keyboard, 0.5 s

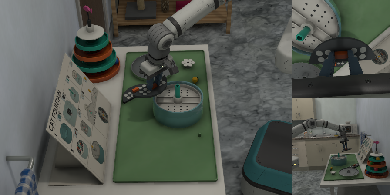R -29 1070 1364, -14 98 15, -74 0 -67, 26. Camera 1241, -3 64 77, 100 5 0

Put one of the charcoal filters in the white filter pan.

> d38 r7 s3 e21 x26
